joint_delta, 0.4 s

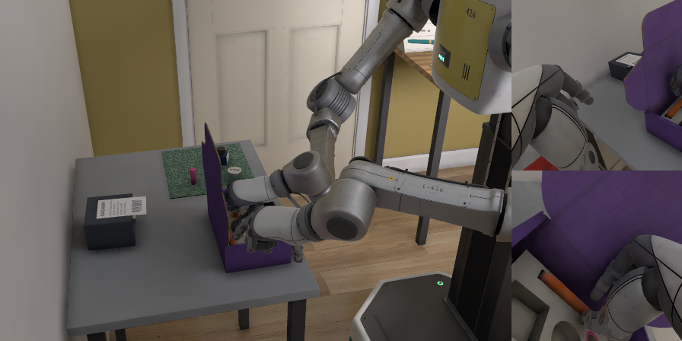R joints 45 4 -71 70 -20 -84 78, 679 57 51, 37 -31 -87, 92 1 39, 7, tips 16 35 134, 17 67 135, 7 49 68, -11 46 60. L joints 28 67 -31 105 86 -40 8, 651 327 185, 3 -42 -91, -89 40 -21, 74, tips 9 10 133, 16 -112 134, 7 -47 80, -11 -43 72. Torso joints 757. Base. Camera 870 1214 898, -18 -84 -52, -98 22 0

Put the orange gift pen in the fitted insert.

R491510506548495468482518t497483501i499508500m500499505r500499506 L500500500501499500501499t500500500i500500501m500500500r500501501 B500500500
